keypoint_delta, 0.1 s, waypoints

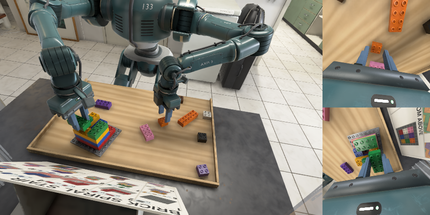R -216 425 362, 0 100 0, -42 0 -91, 31. L 52 491 476, 1 100 1, 47 0 -88, 41. Base. Camera 549, 6 69 72, 100 -8 0

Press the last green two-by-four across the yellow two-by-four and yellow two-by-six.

R502505504495500487505500511 L500500500499499500499500500 B500500500
